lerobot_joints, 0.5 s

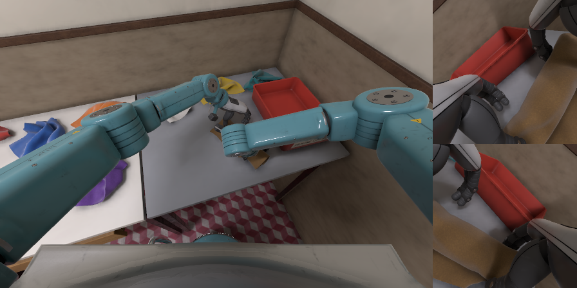R joints 82 18 -109 104 49 -106 155, 440 -134 31, 6 -1 -100, 47 -88 4, 54, tips 15 12 125, 21 82 126, 4 82 125. L joints 73 -4 -77 38 93 -49 -45, 571 -79 34, -4 -4 -100, -28 96 -3, 60, tips 15 -7 124, 21 -83 126, 4 -82 125. Torso joints 293. Base. Head 0 57. Camera 144 0 554, 54 0 -84, 0 -100 0
{"right_j1.pos": 81.7, "right_j2.pos": 18.2, "right_j3.pos": -109.1, "right_j4.pos": 104.3, "right_j5.pos": 49.2, "right_j6.pos": -105.9, "right_j7.pos": 155.5, "right_grip.pos": 57, "right_thumb_x.pos": 14.7, "right_thumb_y.pos": 12.3, "right_thumb_z.pos": 124.6, "right_index_x.pos": 21.3, "right_index_y.pos": 81.6, "right_index_z.pos": 125.7, "right_middle_x.pos": 4.3, "right_middle_y.pos": 81.6, "right_middle_z.pos": 125.5, "left_j1.pos": 73.0, "left_j2.pos": -3.6, "left_j3.pos": -77.5, "left_j4.pos": 37.8, "left_j5.pos": 92.8, "left_j6.pos": -49.4, "left_j7.pos": -45.0, "left_grip.pos": 63, "left_thumb_x.pos": 15.0, "left_thumb_y.pos": -7.4, "left_thumb_z.pos": 124.3, "left_index_x.pos": 21.2, "left_index_y.pos": -82.8, "left_index_z.pos": 125.5, "left_middle_x.pos": 3.7, "left_middle_y.pos": -82.5, "left_middle_z.pos": 125.4, "t1.pos": 292.8, "forward.pos": 0.0, "left.pos": 0.0, "turn_left.pos": 0.0, "pan.pos": 0.0, "tilt.pos": 57.3}

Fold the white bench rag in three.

{"right_j1.pos": 84.7, "right_j2.pos": 18.9, "right_j3.pos": -105.5, "right_j4.pos": 108.3, "right_j5.pos": 52.7, "right_j6.pos": -110.3, "right_j7.pos": 155.1, "right_grip.pos": 64, "right_thumb_x.pos": 15.6, "right_thumb_y.pos": 8.4, "right_thumb_z.pos": 124.6, "right_index_x.pos": 21.3, "right_index_y.pos": 85.3, "right_index_z.pos": 125.7, "right_middle_x.pos": 4.3, "right_middle_y.pos": 84.6, "right_middle_z.pos": 125.5, "left_j1.pos": 76.3, "left_j2.pos": 1.2, "left_j3.pos": -78.8, "left_j4.pos": 48.2, "left_j5.pos": 91.7, "left_j6.pos": -51.3, "left_j7.pos": -36.8, "left_grip.pos": 64, "left_thumb_x.pos": 14.9, "left_thumb_y.pos": -8.4, "left_thumb_z.pos": 124.3, "left_index_x.pos": 21.2, "left_index_y.pos": -84.9, "left_index_z.pos": 125.5, "left_middle_x.pos": 3.7, "left_middle_y.pos": -84.4, "left_middle_z.pos": 125.4, "t1.pos": 293.4, "forward.pos": 0.1, "left.pos": -0.1, "turn_left.pos": 0.0, "pan.pos": 0.0, "tilt.pos": 57.3}
